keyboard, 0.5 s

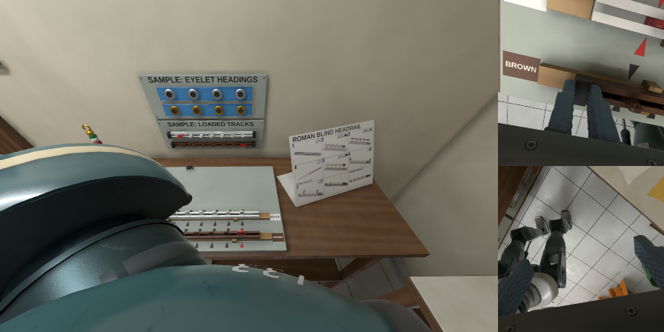R 405 124 -112, 0 100 0, 77 0 -64, 110. L -393 556 258, 0 100 1, 100 0 2, 15. Base. Head 40 43. Camera 614, 0 68 73, 100 0 0

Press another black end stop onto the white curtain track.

L> r5 z15
